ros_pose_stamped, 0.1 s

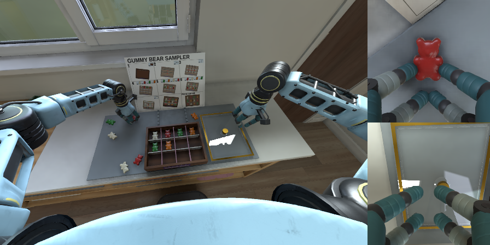R 394 -294 159, 0 0 -100, 0 100 0, 11, tips 19 -13 131, 19 14 131, -19 14 131, -19 -14 131. L 562 241 23, -2 2 -100, -56 -83 0, 22, tips 18 18 131, 19 -20 131, -19 -7 131, -19 7 131. Base. Camera 124 -9 594, 56 -6 -83, -11 -99 0
right_pose: {position: {x: 0.3942, y: -0.2941, z: 0.1588}, orientation: {x: 0.002, y: 1.000, z: 0.000, w: 0.002}}
right_gripper: {position: 0.0109}
right_thumb: {thumb_x: 0.0186, thumb_y: -0.0134, thumb_z: 0.1307}
right_index: {index_x: 0.0186, index_y: 0.0136, index_z: 0.1308}
right_middle: {middle_x: -0.0186, middle_y: 0.0138, middle_z: 0.1311}
right_ring: {ring_x: -0.0186, ring_y: -0.0137, ring_z: 0.1308}
left_pose: {position: {x: 0.5622, y: 0.2414, z: 0.0231}, orientation: {x: -0.956, y: 0.294, z: 0.013, w: 0.006}}
left_gripper: {position: 0.0222}
left_thumb: {thumb_x: 0.0184, thumb_y: 0.0184, thumb_z: 0.1307}
left_index: {index_x: 0.0186, index_y: -0.0200, index_z: 0.1309}
left_middle: {middle_x: -0.0186, middle_y: -0.0067, middle_z: 0.1307}
left_ring: {ring_x: -0.0186, ring_y: 0.0070, ring_z: 0.1307}
base: {forward: 0.0000, left: 0.0000, turn_left: 0.000}

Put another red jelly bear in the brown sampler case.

right_pose: {position: {x: 0.3946, y: -0.2940, z: 0.1587}, orientation: {x: 0.002, y: 1.000, z: 0.000, w: 0.002}}
right_gripper: {position: 0.0110}
right_thumb: {thumb_x: 0.0186, thumb_y: -0.0131, thumb_z: 0.1307}
right_index: {index_x: 0.0186, index_y: 0.0130, index_z: 0.1308}
right_middle: {middle_x: -0.0186, middle_y: 0.0133, middle_z: 0.1310}
right_ring: {ring_x: -0.0186, ring_y: -0.0133, ring_z: 0.1307}
left_pose: {position: {x: 0.5620, y: 0.2408, z: 0.0226}, orientation: {x: -0.956, y: 0.294, z: 0.017, w: 0.005}}
left_gripper: {position: 0.0072}
left_thumb: {thumb_x: 0.0184, thumb_y: 0.0167, thumb_z: 0.1306}
left_index: {index_x: 0.0186, index_y: -0.0150, index_z: 0.1299}
left_middle: {middle_x: -0.0186, middle_y: -0.0047, middle_z: 0.1293}
left_ring: {ring_x: -0.0186, ring_y: 0.0049, ring_z: 0.1293}
base: {forward: 0.0000, left: 0.0001, turn_left: 0.000}
